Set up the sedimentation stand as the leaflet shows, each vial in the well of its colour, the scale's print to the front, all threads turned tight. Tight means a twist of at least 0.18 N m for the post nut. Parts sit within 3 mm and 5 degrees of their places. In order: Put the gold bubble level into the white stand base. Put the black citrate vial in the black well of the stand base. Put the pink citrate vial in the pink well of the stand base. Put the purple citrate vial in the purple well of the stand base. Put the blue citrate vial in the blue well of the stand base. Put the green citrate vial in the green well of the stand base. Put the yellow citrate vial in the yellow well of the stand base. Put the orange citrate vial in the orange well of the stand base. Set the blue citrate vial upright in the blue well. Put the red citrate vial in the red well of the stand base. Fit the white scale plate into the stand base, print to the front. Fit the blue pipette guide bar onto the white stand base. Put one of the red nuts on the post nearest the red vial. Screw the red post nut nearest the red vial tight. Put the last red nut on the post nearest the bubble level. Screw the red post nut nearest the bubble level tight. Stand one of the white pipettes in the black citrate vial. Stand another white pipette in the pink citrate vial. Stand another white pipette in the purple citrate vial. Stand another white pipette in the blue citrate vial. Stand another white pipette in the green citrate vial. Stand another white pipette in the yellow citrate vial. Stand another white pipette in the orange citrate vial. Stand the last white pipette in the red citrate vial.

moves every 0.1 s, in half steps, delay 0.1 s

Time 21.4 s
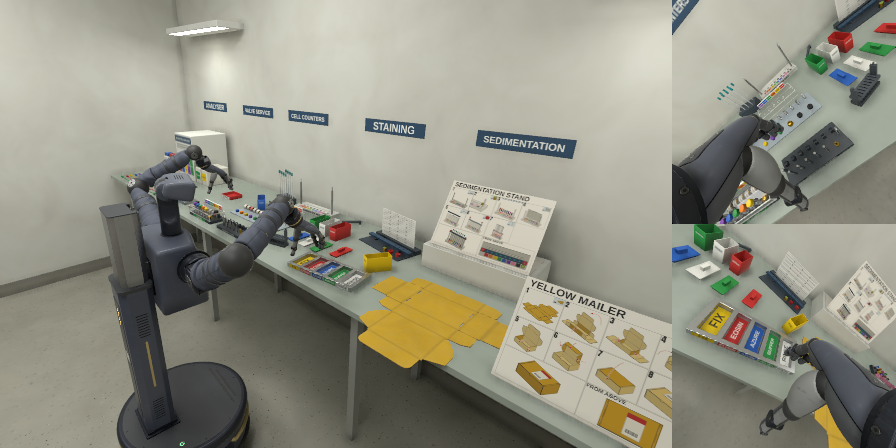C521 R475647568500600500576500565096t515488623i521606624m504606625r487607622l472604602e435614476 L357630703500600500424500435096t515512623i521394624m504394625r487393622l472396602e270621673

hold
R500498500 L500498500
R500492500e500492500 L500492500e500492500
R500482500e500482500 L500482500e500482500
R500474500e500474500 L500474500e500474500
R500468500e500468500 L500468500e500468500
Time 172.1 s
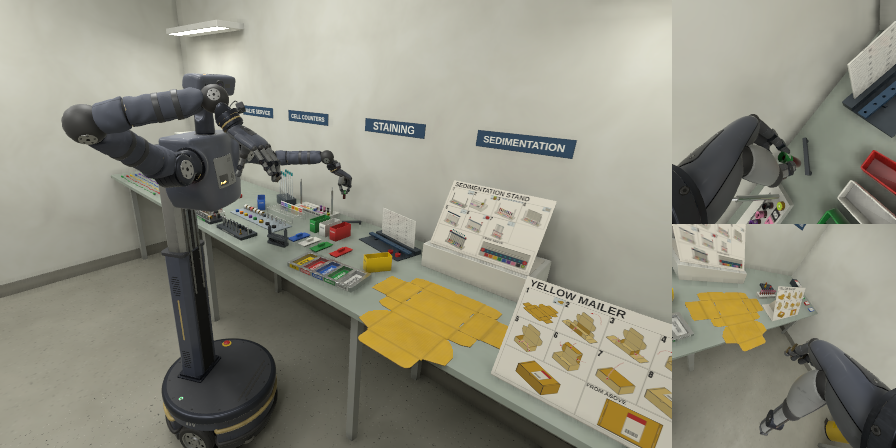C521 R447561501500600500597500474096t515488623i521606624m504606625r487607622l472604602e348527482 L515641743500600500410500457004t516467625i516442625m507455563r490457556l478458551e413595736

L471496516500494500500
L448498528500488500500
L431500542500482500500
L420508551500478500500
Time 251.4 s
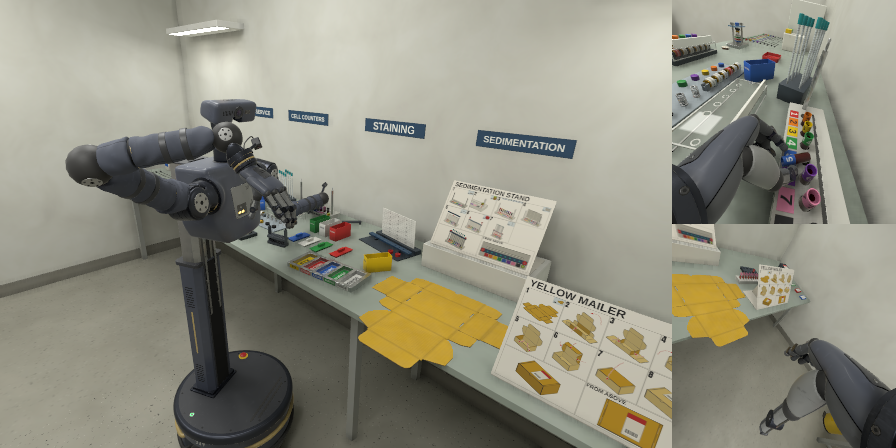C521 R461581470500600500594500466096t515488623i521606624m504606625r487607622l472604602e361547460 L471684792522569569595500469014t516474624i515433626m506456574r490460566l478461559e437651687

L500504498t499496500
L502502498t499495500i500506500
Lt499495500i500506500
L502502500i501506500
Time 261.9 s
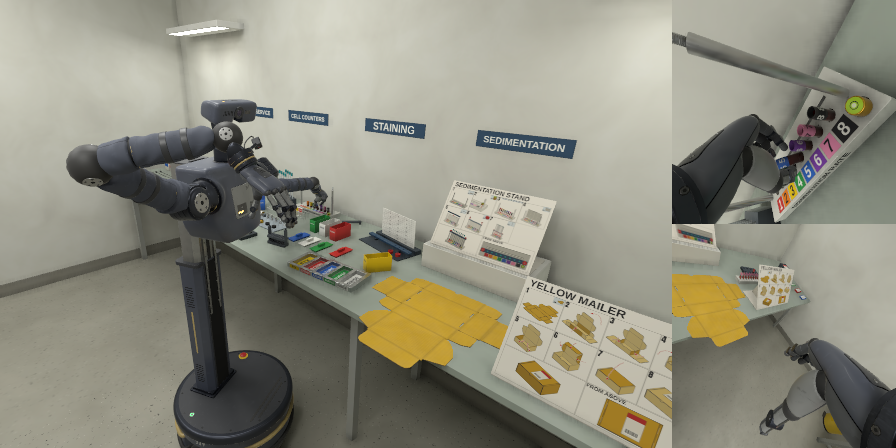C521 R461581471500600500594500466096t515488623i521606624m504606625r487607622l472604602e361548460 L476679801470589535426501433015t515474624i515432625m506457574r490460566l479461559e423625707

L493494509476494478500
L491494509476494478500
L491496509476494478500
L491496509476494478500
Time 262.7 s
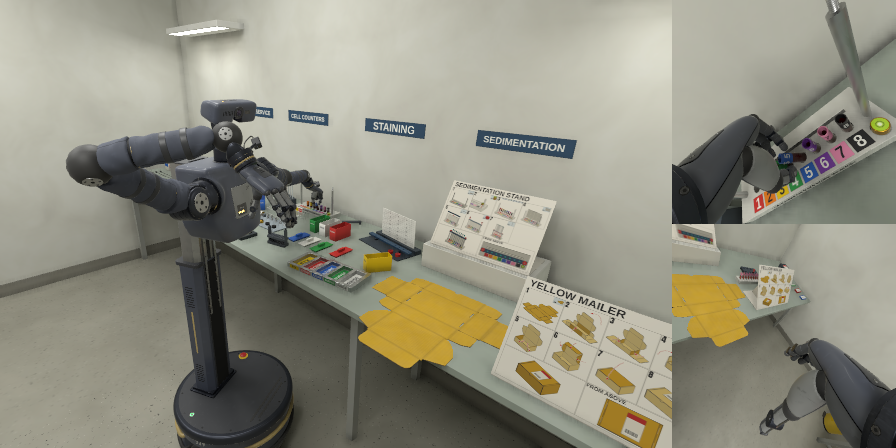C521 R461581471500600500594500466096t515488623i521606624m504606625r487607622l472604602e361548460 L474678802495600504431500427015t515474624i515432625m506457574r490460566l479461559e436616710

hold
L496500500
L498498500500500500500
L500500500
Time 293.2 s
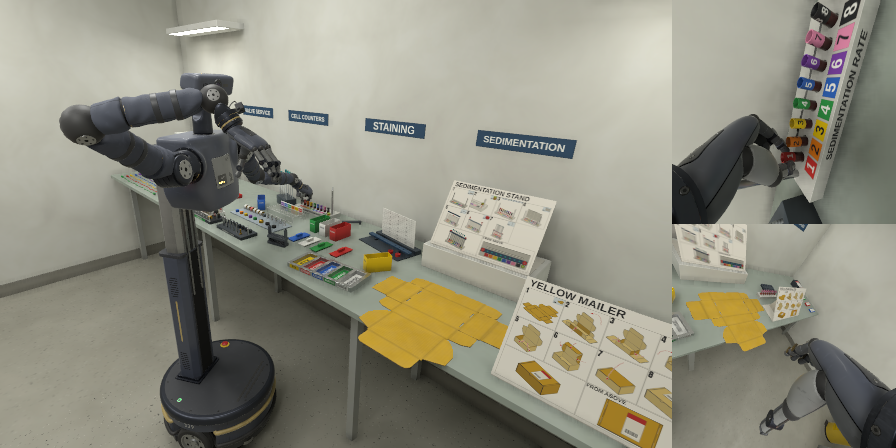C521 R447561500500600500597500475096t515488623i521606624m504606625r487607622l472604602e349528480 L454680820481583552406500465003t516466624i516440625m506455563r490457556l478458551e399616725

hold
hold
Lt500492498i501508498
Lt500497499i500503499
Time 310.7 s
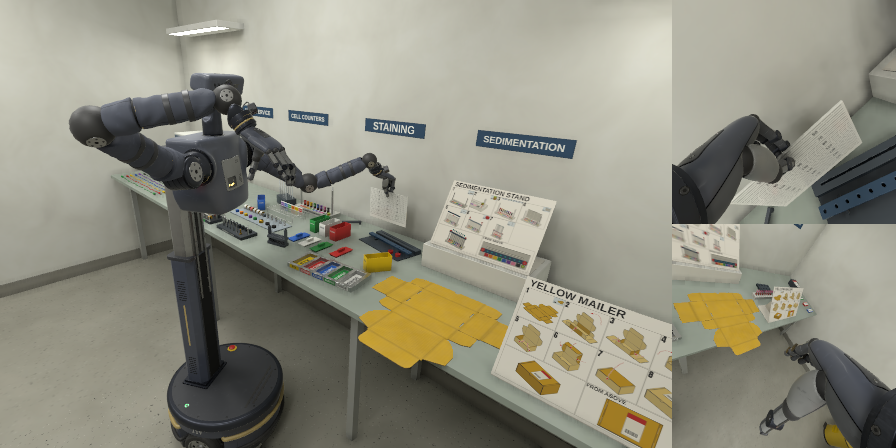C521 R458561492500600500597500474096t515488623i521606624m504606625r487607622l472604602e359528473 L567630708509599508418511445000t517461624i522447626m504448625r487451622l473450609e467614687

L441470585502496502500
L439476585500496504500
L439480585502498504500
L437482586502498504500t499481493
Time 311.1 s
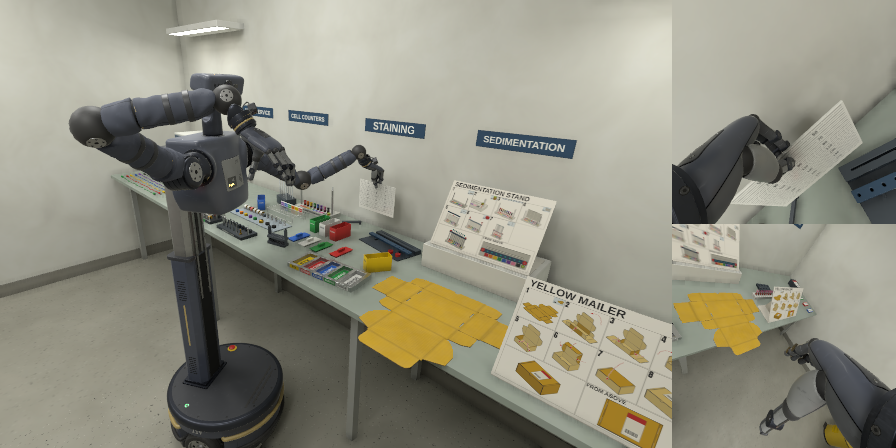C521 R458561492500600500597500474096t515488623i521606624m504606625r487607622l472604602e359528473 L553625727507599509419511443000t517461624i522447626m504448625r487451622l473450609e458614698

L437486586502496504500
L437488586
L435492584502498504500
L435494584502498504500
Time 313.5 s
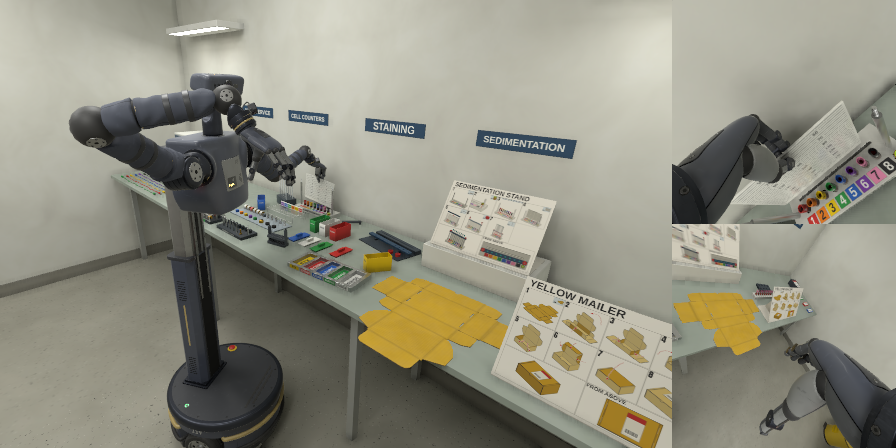C521 R458561492500600500597500474096t515488623i521606624m504606625r487607622l472604602e359528473 L479643807497599514422507437000t516461624i522447626m504448624r488451622l473450609e423612719

L500504500
hold
Lt498481492i497513494m500504498
hold
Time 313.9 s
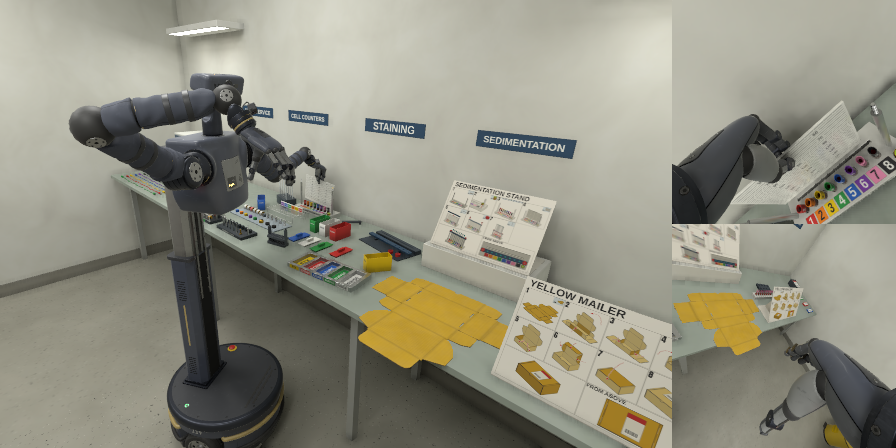C521 R458561492500600500597500474096t515488623i521606624m504606625r487607622l472604602e359528473 L479644808497599514422507437000t516461624i522447626m504448624r488451622l473450609e423612719

hold
hold
hold
hold
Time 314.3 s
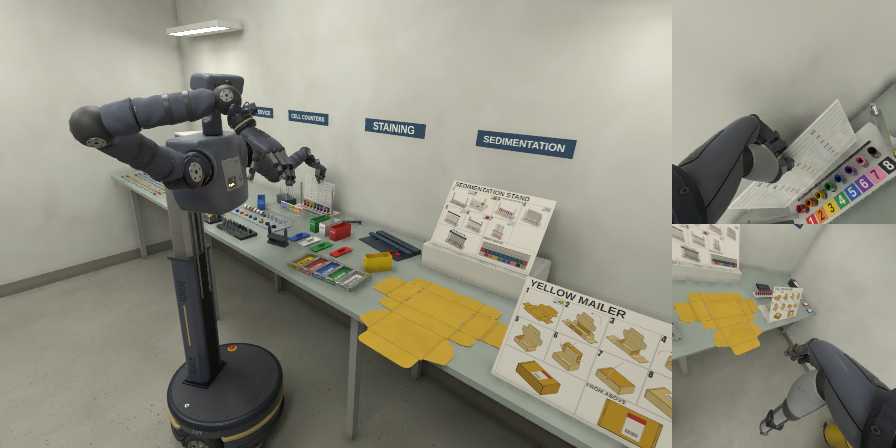C521 R458561492500600500597500474096t515488623i521606624m504606625r487607622l472604602e359528473 L479644808497599514422507437000t515461624i519446626m504448624r488452621l473450609e423612719

hold
hold
L500496498
hold
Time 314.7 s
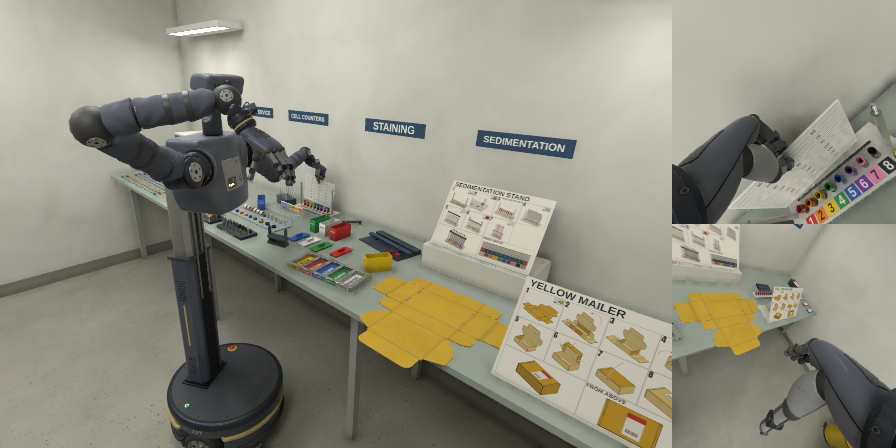C521 R458561492500600500597500474096t515488623i521606624m504606625r487607622l472604602e359528473 L479644808497599514422507437000t515461624i519446626m504448624r488452621l473450609e423612719

hold
hold
L502500500500502500500
L504504500500508500500
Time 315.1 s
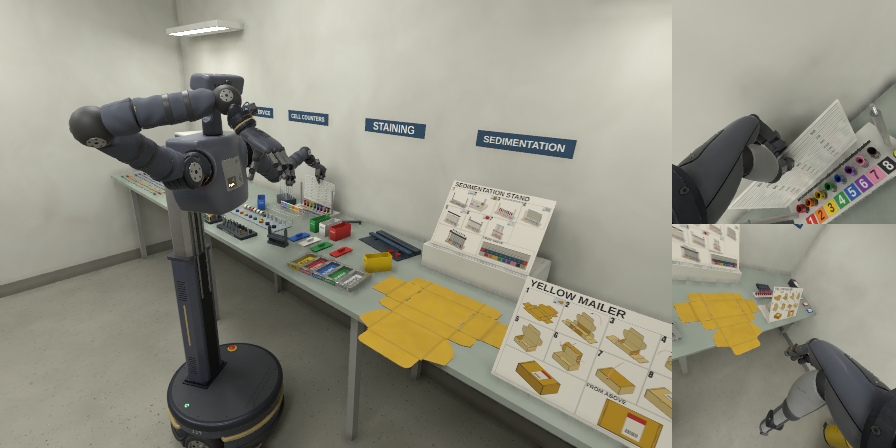C521 R458561492500600500597500474096t515488623i521606624m504606625r487607622l472604602e359528473 L479644807497599514422507438000t515461624i519446626m504448624r488452621l473450609e423612719

L506506499500510500500t498482493i501513495r500502499
L506508497500512502500
L506508497498510502500
L502510498
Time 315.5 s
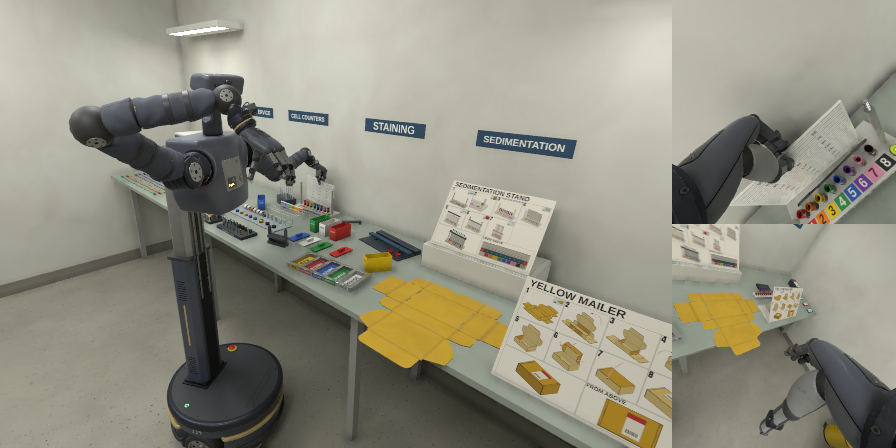C521 R458561492500600500597500474096t515488623i521606624m504606625r487607622l472604602e359528473 L480646807497599514417505444000t515461624i522447626m504448624r487451622l473450609e424610720

L500508500
L498508498
L498504498
L496504496502502500500
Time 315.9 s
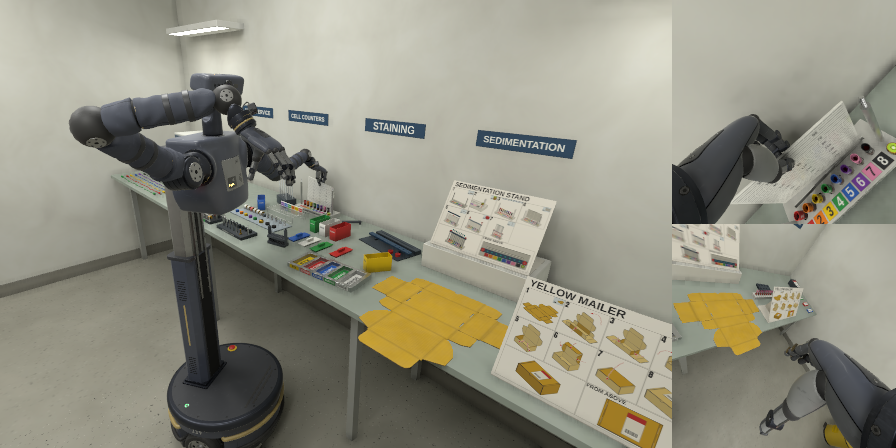C521 R458561492500600500597500474096t515488623i521606624m504606625r487607622l472604602e359528473 L480648807498599513417505444000t515461624i522447626m504448624r487451622l473450609e424610720

L496500494
L493500493500504500500
L496500494
L496500494500504500500
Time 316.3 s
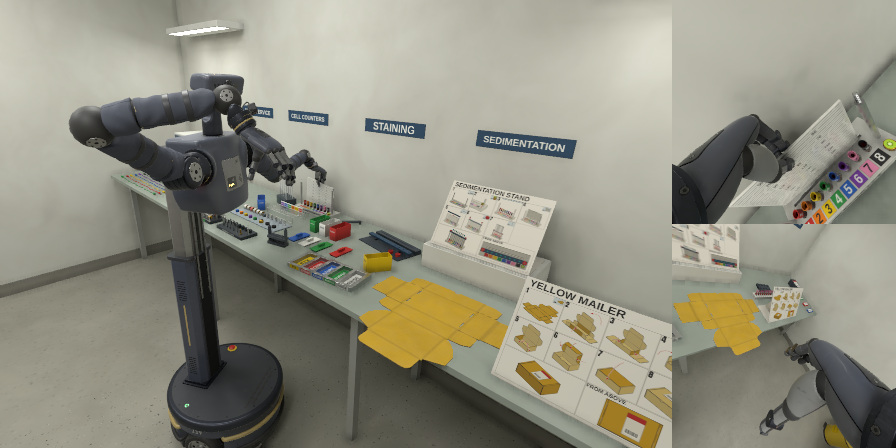C521 R458561492500600500597500474096t515488623i521606624m504606625r487607622l472604602e359528473 L479648806498599514416506446000t516461624i522446626m504449624r487452621l473450609e423612719

L498502496
L500502498500500500500
L504502500498496500500
L506502499
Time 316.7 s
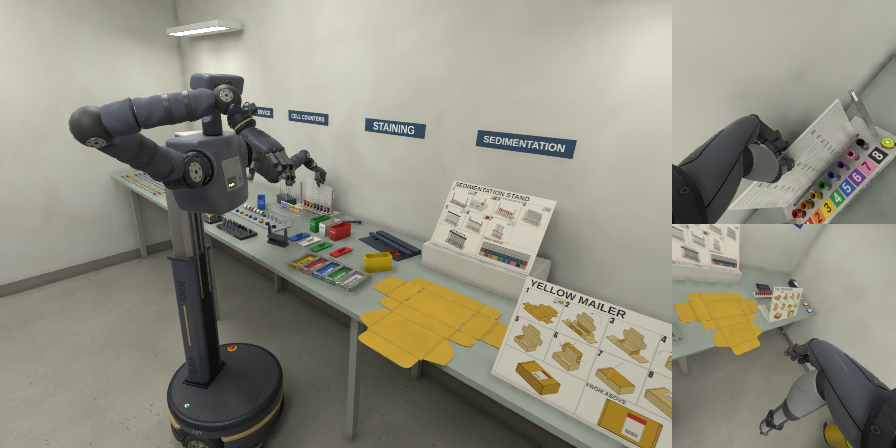C521 R458561492500600500597500474096t515488623i521606624m504606625r487607622l472604602e359528473 L479649806498599513416506446000t516461624i522446626m504449624r488452621l473450609e423612719

L508500497498498498500
L507502493
L505502492498500496500
L503502494498500496500
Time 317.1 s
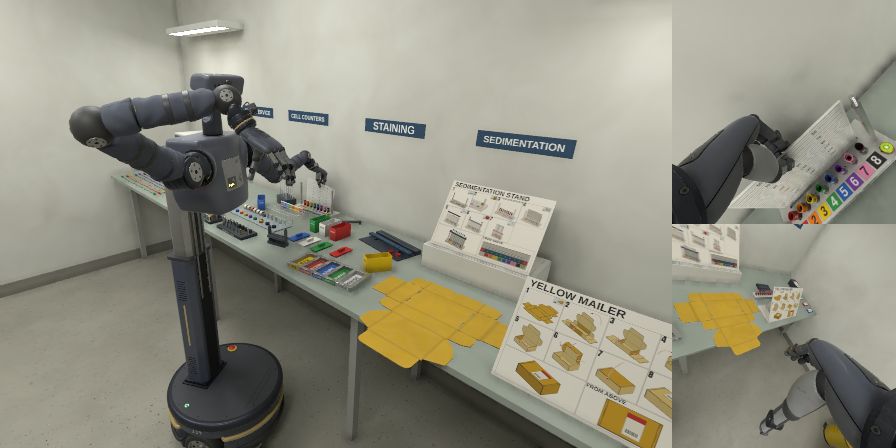C521 R458561492500600500597500474096t515488623i521606624m504606625r487607622l472604602e359528473 L480650805499599512417506445000t516461624i522446626m504449624r488452621l473450609e423613718

L502502496496500496500
L500506500496500494500
L496506504496500494500
L493506507496500494500
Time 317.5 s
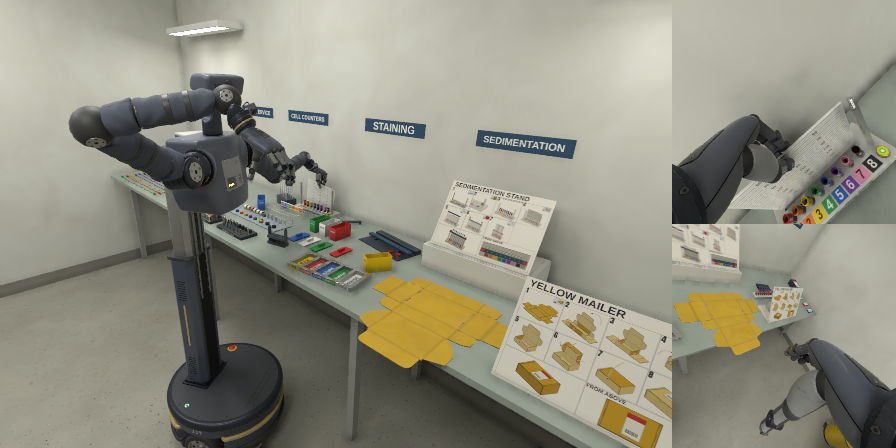C521 R458561492500600500597500474096t515488623i521606624m504606625r487607622l472604602e359528473 L480651805503600509417507445000t516461624i522446626m504449624r488452621l473450609e424612719

L493506507496500494500
L493506507496500496500
L493506507496500496500
L492504505
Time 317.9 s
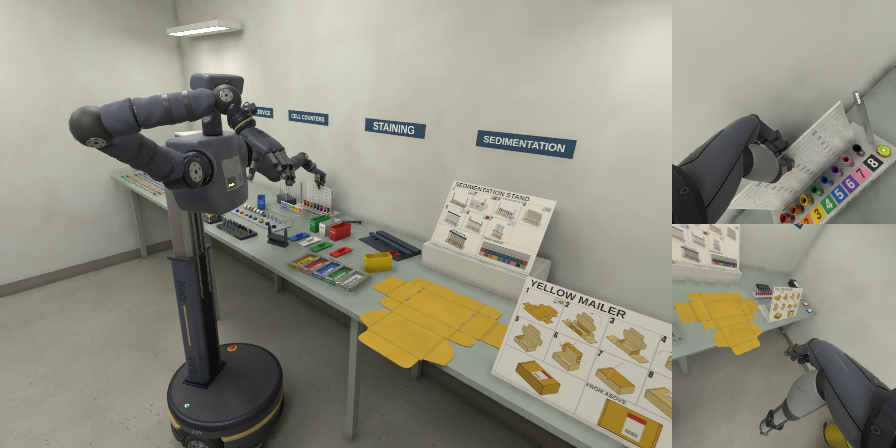C521 R458561492500600500597500474096t515488623i521606624m504606625r487607622l472604602e359528473 L479653806506600506417508444000t516461624i522446626m504449624r488452621l473450609e424610720

L494504504
L495506506
L496504504
L498502502
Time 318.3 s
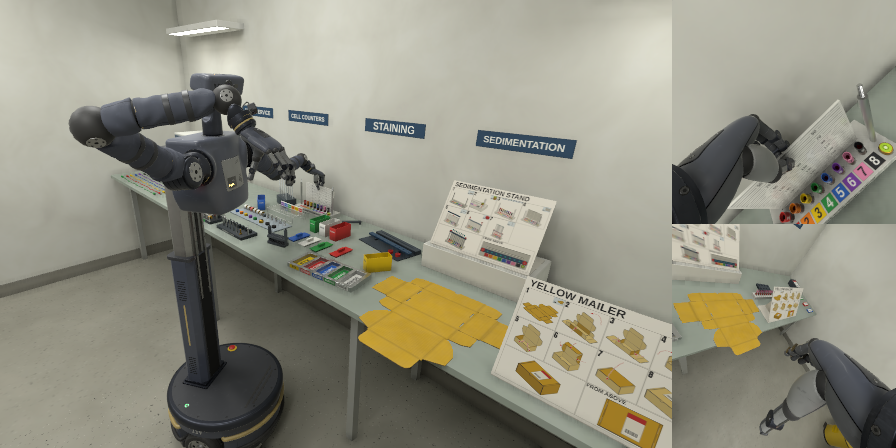C521 R458561492500600500597500474096t515488623i521606624m504606625r487607622l472604602e359528473 L478654807506600505417508444000t516461624i522446626m504449624r488452621l473450609e424609720

Li498514494m500504498
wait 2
L500502500t498487495i499510496m500503498
Lt499496499i500503499m500501500r500501500
Lt500501500i500499500m500499500r500499500l500499500
Lt500502500i500498500m500497500r500497500l500497500
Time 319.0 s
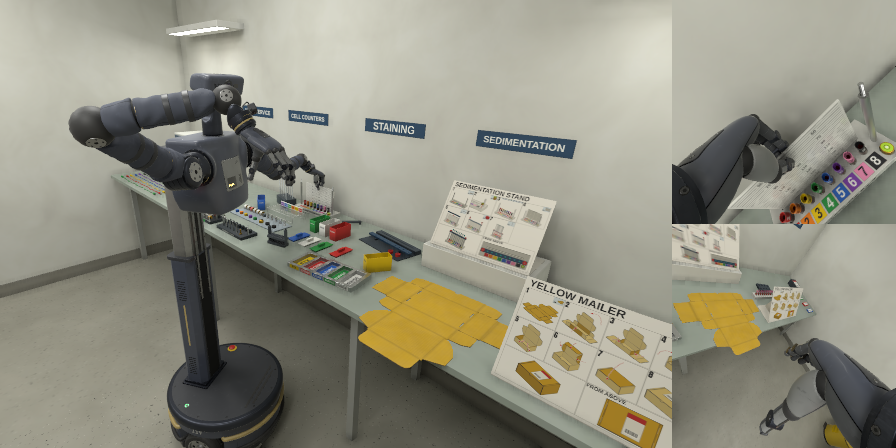C521 R458561492500600500597500474096t515488623i521606624m504606625r487607622l472604602e359528473 L478654807506600505417508444000t516462625i521446626m504449624r487452622l473450609e424609721

Lt500503500i500497500m500496500r500495500l500496500
Lt500504500i500495500m500495500r500494500l499494500
Lt500504500i500494500m500494501r500492500l500493500
L500498498t499502500i500497500r500492500l499493500
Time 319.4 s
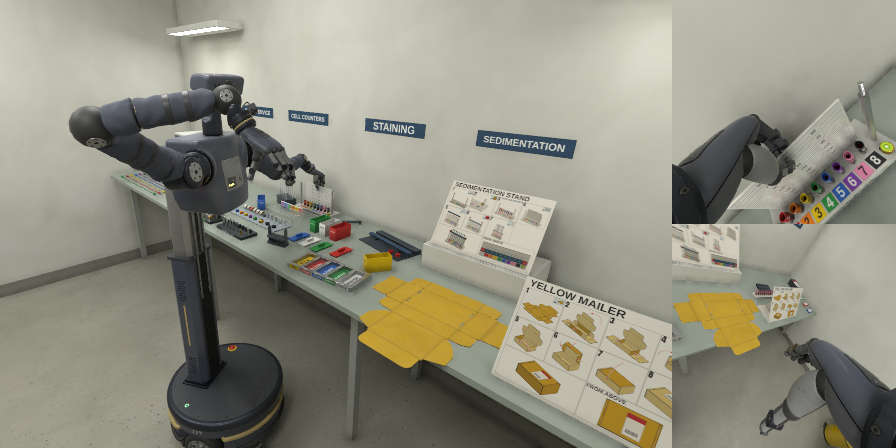C521 R458561492500600500597500474096t515488623i521606624m504606625r487607622l472604602e359528473 L478654807506600505417508444009t516466625i521441626m504444624r487446621l473445609e424609720

Ll500494500
hold
Li500500499m500499500
hold
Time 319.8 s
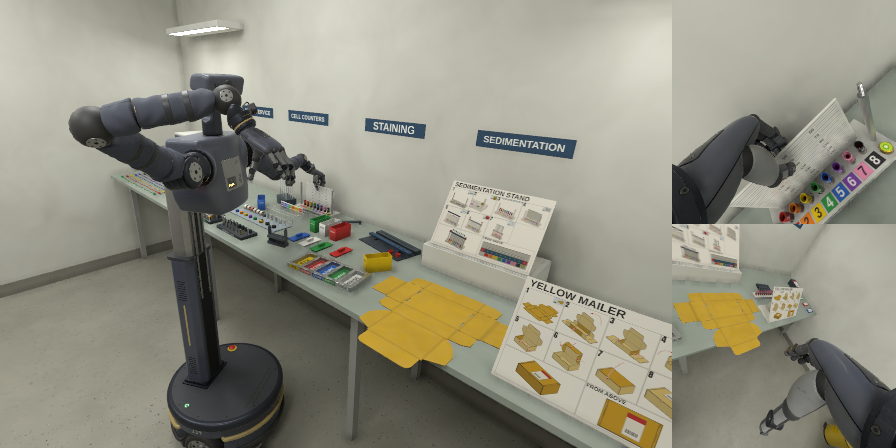C521 R458561492500600500597500474096t515488623i521606624m504606625r487607622l472604602e359528473 L478654807506600505417508444013t515467625i521439626m504440625r487439621l473438609e424609720

hold
hold
hold
hold
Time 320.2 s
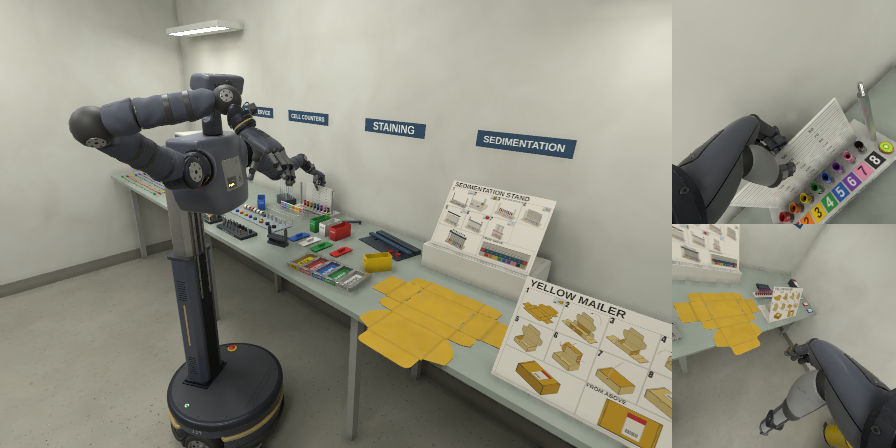C521 R458561492500600500597500474096t515488623i521606624m504606625r487607622l472604602e359528473 L478654807506600505417508444013t515467625i521439625m504439625r487439621l473437609e424609720

hold
hold
hold
hold
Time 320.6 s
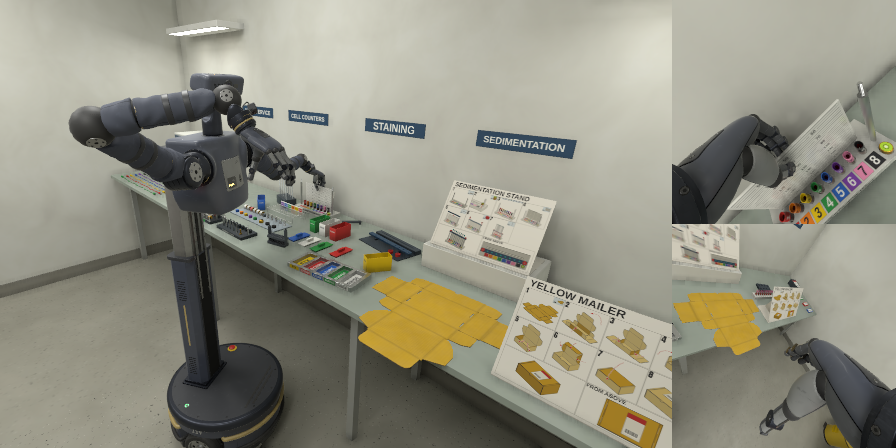C521 R458561492500600500597500474096t515488623i521606624m504606625r487607622l472604602e359528473 L478654807506600505417508444013t515467625i521439625m504439625r487439621l473437609e424609720

hold
hold
Lt500505499i500495500m500495500r500495500l500494500
Lt500506499i500494500m500493500r500493500l500493500
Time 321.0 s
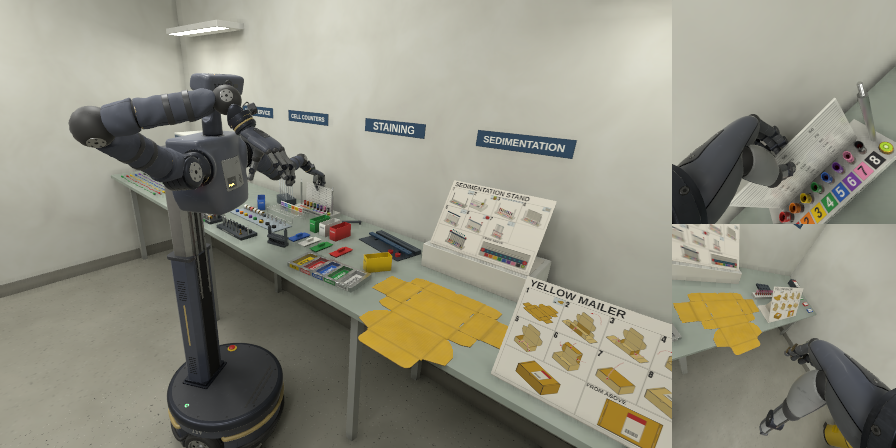C521 R458561492500600500597500474096t515488623i521606624m504606625r487607622l472604602e359528473 L478654807506600505417508444014t515468625i521439625m504439625r487439621l473437609e424609720

Lt500505500
hold
hold
hold
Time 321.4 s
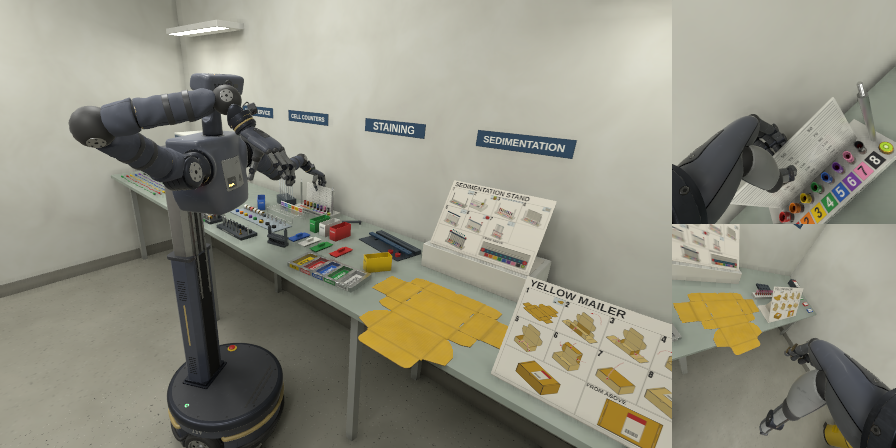C521 R458561492500600500597500474096t515488623i521606624m504606625r487607622l472604602e359528473 L478654807506600505417508444026t515473624i521433625m504433625r487432621l473431609e424609720

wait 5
Lt500494500i500504500m500505500r500505500l500505500
hold
Lt500494500i500504500m500505500r500505500l500504500
Lt500495500i500504500m500505500r500505500l500504500
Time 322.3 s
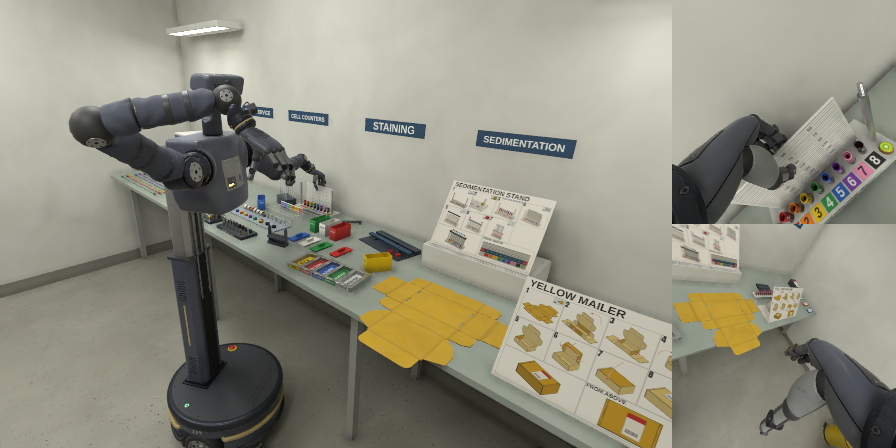C521 R458561492500600500597500474096t515488623i521606624m504606625r487607622l472604602e359528473 L478654807506600505417508444017t515468625i521437625m504437625r487437621l473435609e424609720

Lt500495500i500504500m500505500r500505500l500504500
Lt500495500i500504500m500505500r500505500l500504500
Lt500495500i500504500m500505500r500505500l500504500
Lt500495500i500504500m500505500r500505500l500504500
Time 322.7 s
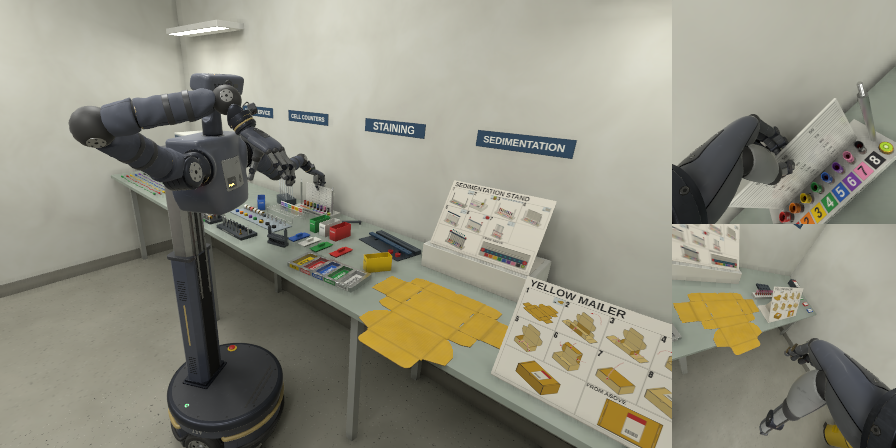C521 R458561492500600500597500474096t515488623i521606624m504606625r487607622l472604602e359528473 L478654807506600505417508444006t515463625i521441625m504443625r487443622l473440609e424609720

Lt500495500i500505500m500505500r500505500l500504500
Lt501495498i500502499m501501499r500504500l500506500
Lt501488495i500506497m501502498
Lt502481491i499509496m501504497
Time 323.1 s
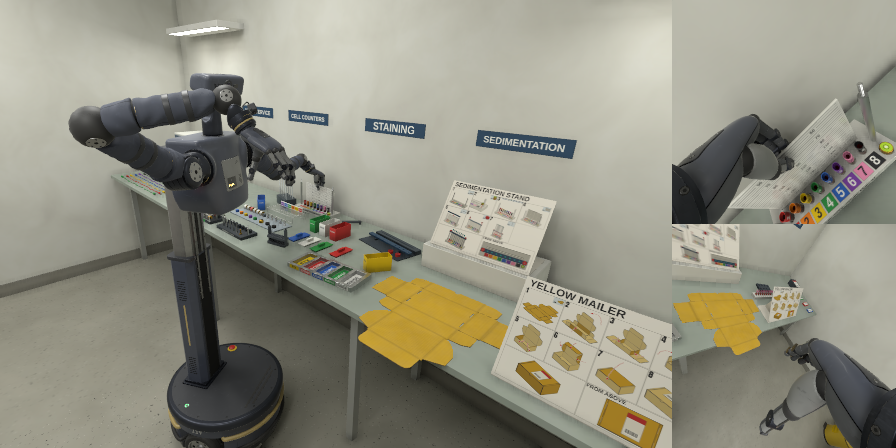C521 R458561492500600500597500474096t515488623i521606624m504606625r487607622l472604602e359528473 L478654807506600505417508444001t515460625i521443626m504446625r487448622l473446609e424609720

Lt502481492i499510496
L500498500i499511496m500505498r500501500
Lr501504498
hold
Lr501503499
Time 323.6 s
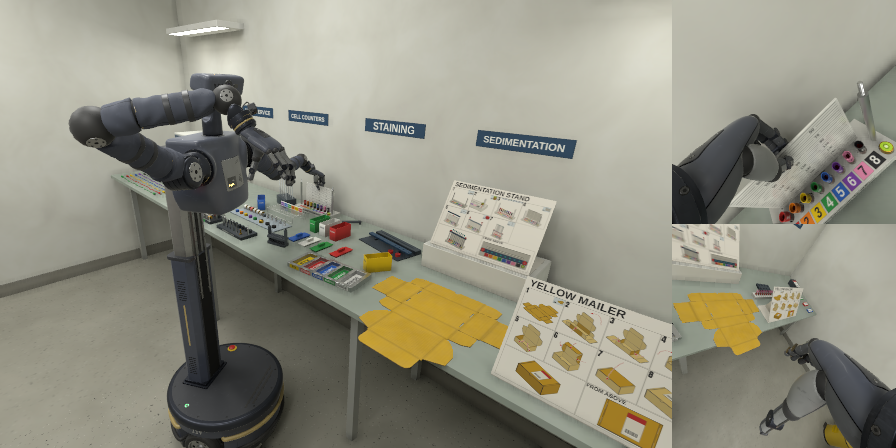C521 R458561492500600500597500474096t515488623i521606624m504606625r487607622l472604602e359528473 L478654807506600505417508444000t515458624i520443625m504446625r488449621l473447609e424609720

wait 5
Lt501491497i500505498m500502499r500501499
Lt499500500i500501500m500501500r500501500
Lt500501500i500498500m500498500r500498500l500498500
Lt500502500i500497500m500497500r500497500l500497500
Lt500503500i500496500m500496500r500495500l500495500
Lm500496500
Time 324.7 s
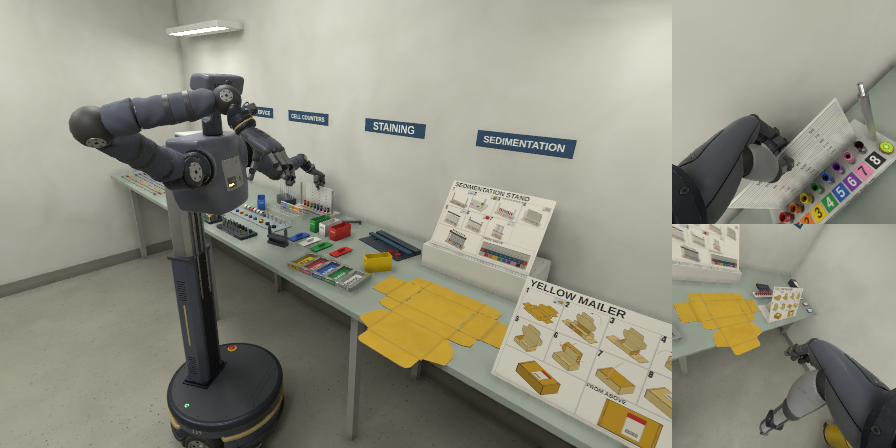C521 R458561492500600500597500474096t515488623i521606624m504606625r487607622l472604602e359528473 L478654807506600505417508444004t515461624i520440625m504444625r488447622l473445609e424609720

Lt500504500i500499500m500497500r500493500l500493500
Lt500503500i500501500m500498500r500494500
Lt500503500
Lm500499500
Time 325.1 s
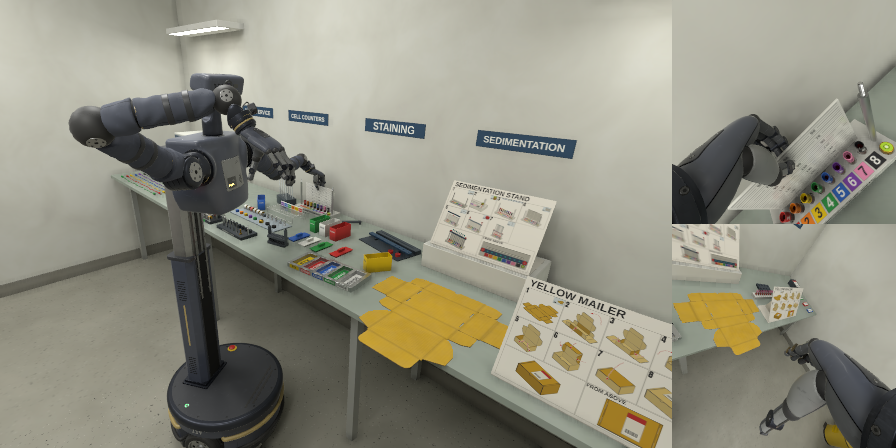C521 R458561492500600500597500474096t515488623i521606624m504606625r487607622l472604602e359528473 L478654807506600505417508444011t515465624i520439625m504440625r488440622l473438609e424609720

hold
hold
hold
hold
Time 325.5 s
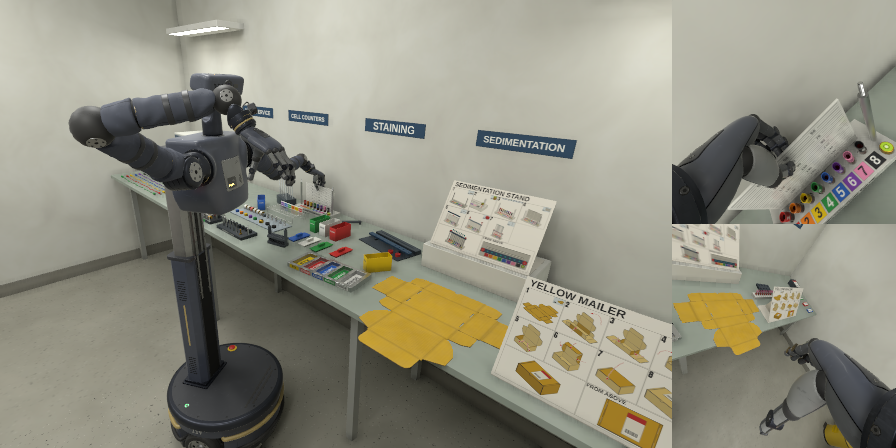C521 R458561492500600500597500474096t515488623i521606624m504606625r487607622l472604602e359528473 L478654807506600505417508444012t515467624i520440625m504439625r488439622l473437609e424609720

Li501500500
hold
hold
hold
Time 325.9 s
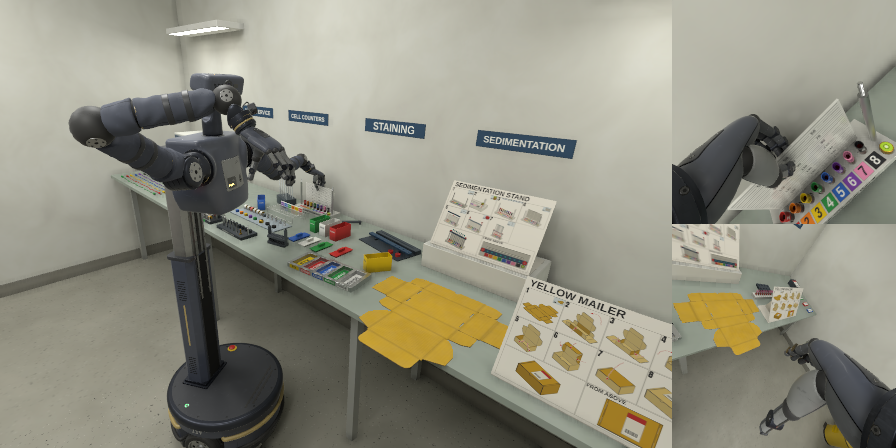C521 R458561492500600500597500474096t515488623i521606624m504606625r487607622l472604602e359528473 L478654807506600505417508444012t515467624i521440625m504439625r488439622l473437609e424609720

hold
hold
hold
hold
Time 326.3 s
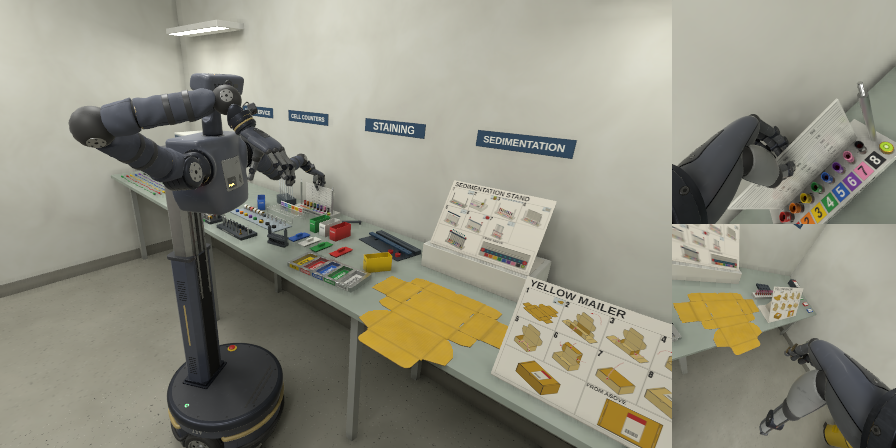C521 R458561492500600500597500474096t515488623i521606624m504606625r487607622l472604602e359528473 L478654807506600505417508444012t515467624i521440625m504439625r488439622l473437609e424609720

hold
hold
hold
hold
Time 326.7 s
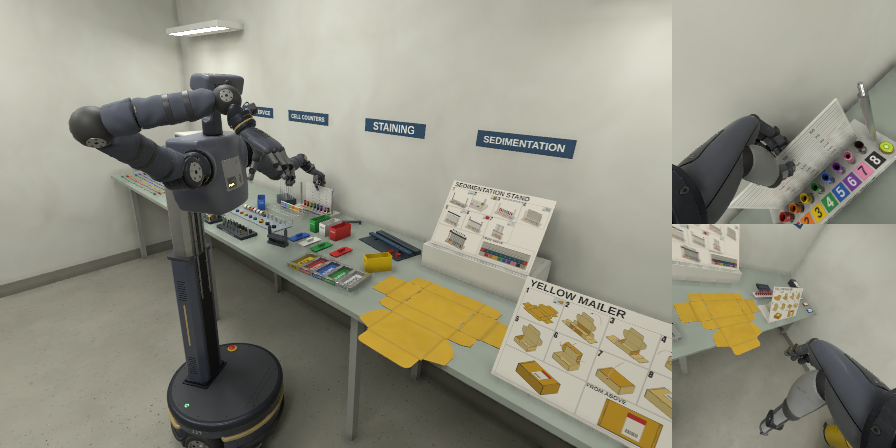C521 R458561492500600500597500474096t515488623i521606624m504606625r487607622l472604602e359528473 L478654807506600505417508444012t515467624i521440625m504439625r488439622l473437609e424609720

Lt500507500i500493500m500493500r500493500l499493500
hold
hold
Ll500498500
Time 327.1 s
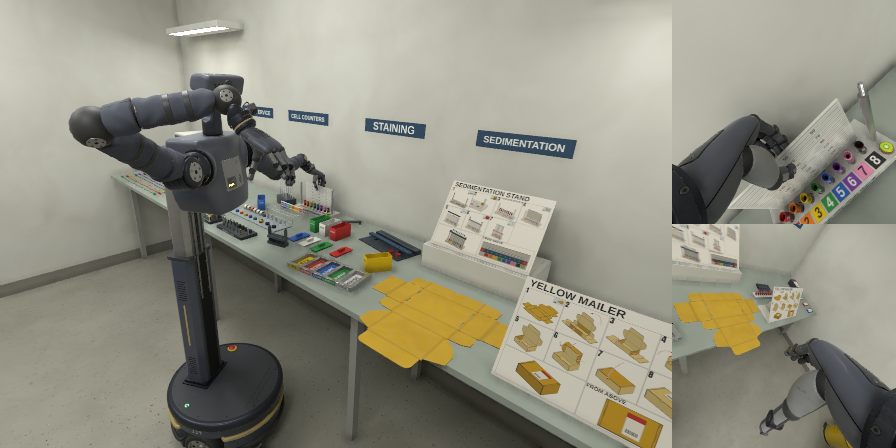C521 R458561492500600500597500474096t515488623i521606624m504606625r487607622l472604602e359528473 L478654807506600505417508444024t515473624i521434625m504433625r488433622l472431609e424609720

hold
hold
hold
hold
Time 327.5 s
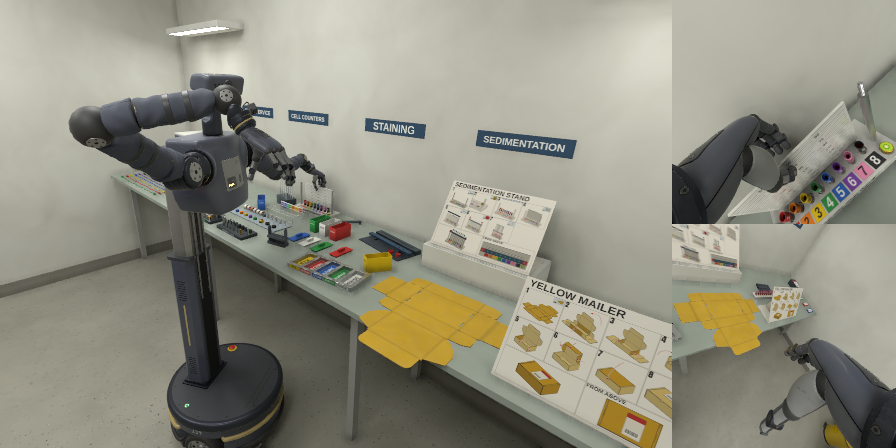C521 R458561492500600500597500474096t515488623i521606624m504606625r487607622l472604602e359528473 L478654807506600505417508444026t515474624i521433625m504433625r488432622l472430609e424609720

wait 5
Lt500495500i500505500m500505500r500506500l500505500
hold
Lt500495500i500505500m500505500r500506500l500505500
Lt500496500i500505500m500505500r500506500l500505500
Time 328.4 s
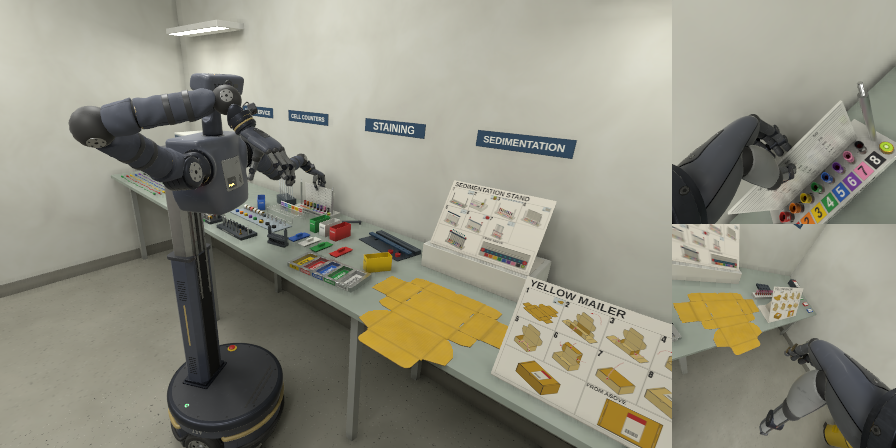C521 R458561492500600500597500474096t515488623i521606624m504606625r487607622l472604602e359528473 L478654807506600505417508444017t515469624i521438625m504437625r488438622l472435609e424609720

Lt500496500i500505500m500505500r500506500l500505500
Lt500496500i500505500m500505500r500506500l500505500
Lt500496500i500506500m500505500r500506500l500505500
Lt500496500i500506500m500505500r500505500l500505500
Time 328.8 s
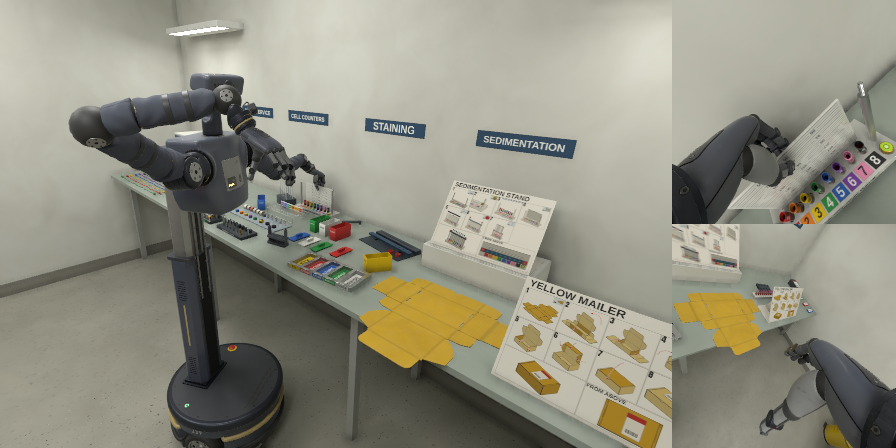C521 R458561492500600500597500474096t515488623i521606624m504606625r487607622l472604602e359528473 L478654807506600505417508444006t515464624i521444626m504444625r488445622l472441609e424609720

Lt500495500i500506500m500505500l500505500
Lt500496499i499503499m500501500r500504499l500506500
Lt501489496i499507497m500501499
Lt502482493i499510495m500502498r500502500
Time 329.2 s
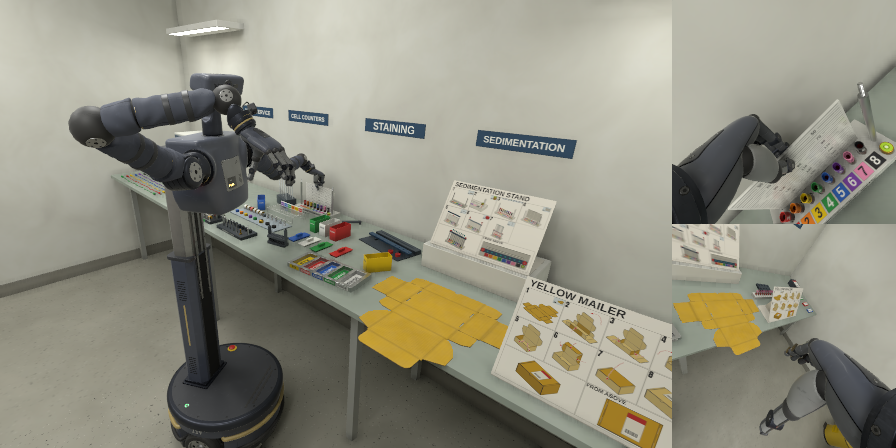C521 R458561492500600500597500474096t515488623i521606624m504606625r487607622l472604602e359528473 L478654807506600505417508444002t515464625i521447626m504447625r488450621l472448609e424609720

Lt502479491i499509495m500503498
Lt502478491i499513494m501505498r500502500l500502500
Lt501481493i499515494
Lr501504498
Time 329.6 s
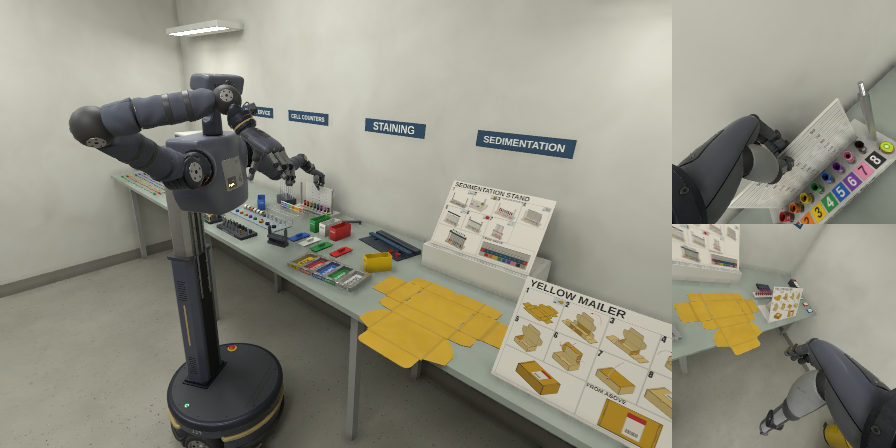C521 R458561492500600500597500474096t515488623i521606624m504606625r487607622l472604602e359528473 L478654807506600505417508444000t516461624i522446626m505448624r487451622l472450609e424609720

hold
hold
Lt501480492r500501499
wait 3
Lt500490496i498507497m500502499r500501500
Lt499500500i500501500m500501500r500500501
Lt500501500i500499500m500498500r500498500l500498500
Lt500502500i501497500m500497500r500496500l500497500
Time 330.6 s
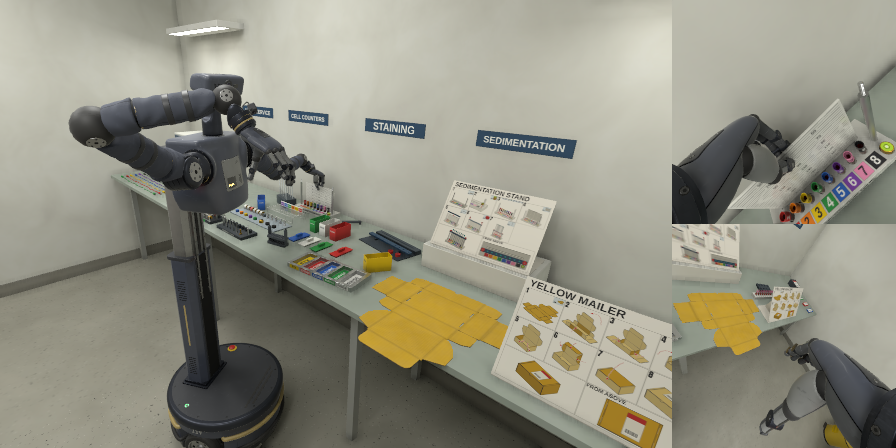C521 R458561492500600500597500474096t515488623i521606624m504606625r487607622l472604602e359528473 L478654807506600505417508444002t516463625i523445627m505448625r488451622l472450609e424609720

Lt500503500i500496500m500496500r500496499l500496500
Lt500505500i500492500m500494501r500492500l499491500
Lt500503500i499495499m500494500r500491500l500490500
Lt499501500i498498499l500493500
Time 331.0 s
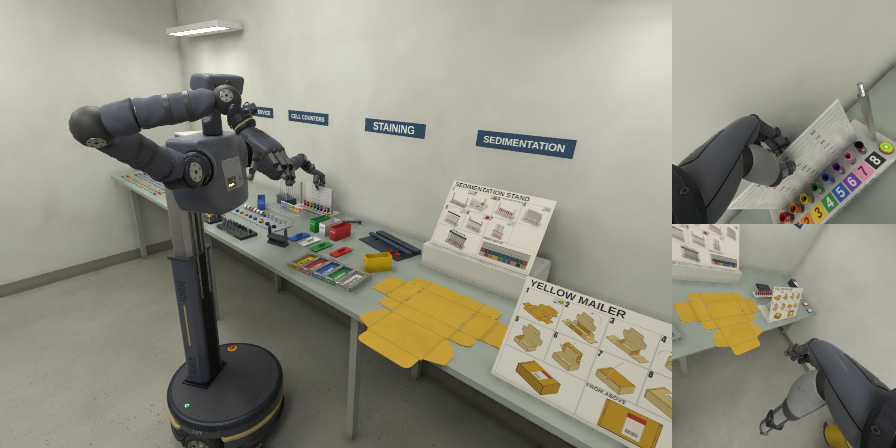C521 R458561492500600500597500474096t515488623i521606624m504606625r487607622l472604602e359528473 L478654807506600505417508444013t516467625i523438626m505442625r488443621l472441609e424609720

Lm499498500l500496500
Li499501500l500498500
Lr500499500
hold
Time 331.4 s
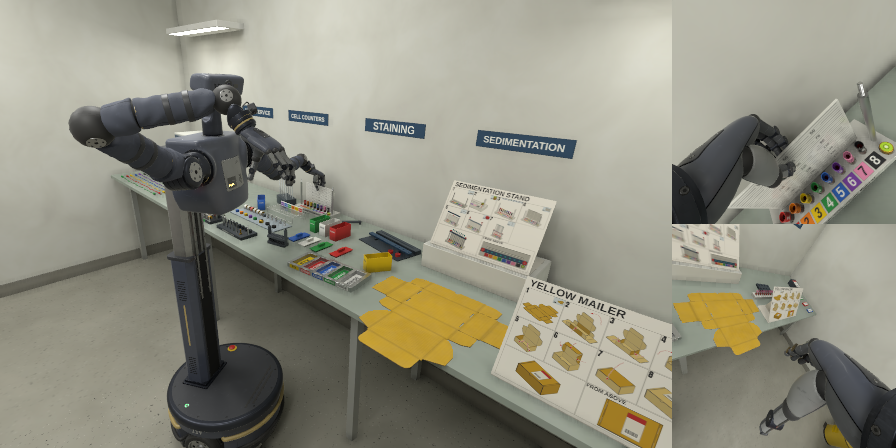C521 R458561492500600500597500474096t515488623i521606624m504606625r487607622l472604602e359528473 L478654807506600505417508444013t515467625i521439625m504440625r488439621l472437609e424609720

hold
hold
hold
hold
